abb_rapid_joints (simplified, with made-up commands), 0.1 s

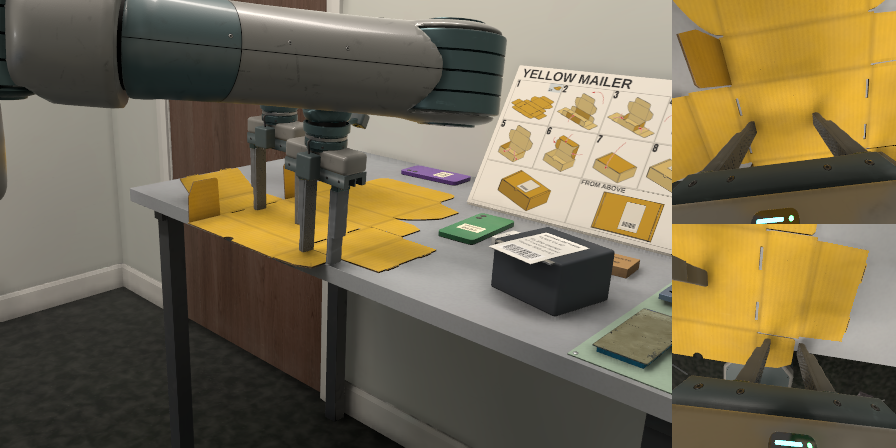R joints 85 40 -96 111 -97 79 -108, 556 -167 18, 0 6 -100, 0 -100 -6, 50. L joints 94 15 -110 83 -84 71 -114, 653 39 15, 0 0 -100, 0 -100 0, 105. Torso joints 648. Base. Camera -174 -915 403, 68 66 -31, 70 -71 2
T_ROB_R: MoveAbsJ [84.6,39.5,-96.4,110.7,-96.6,79.3,-108.2], v10, fine, tool0;
T_ROB_R: g_MoveTo 50.1;
T_ROB_L: MoveAbsJ [93.8,14.8,-110.5,82.8,-83.8,71.1,-113.7], v10, fine, tool0;
T_ROB_L: g_MoveTo 105.0;
Set_torso [648.1];
Set_base [0.0,0.0,0.0];

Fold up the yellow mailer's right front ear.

T_ROB_R: MoveAbsJ [84.1,38.4,-96.5,110.1,-97.2,79.0,-107.5], v80, fine, tool0;
T_ROB_L: MoveAbsJ [93.0,14.6,-110.9,82.4,-84.4,70.4,-113.9], v50, fine, tool0;
T_ROB_L: g_MoveTo 105.9;
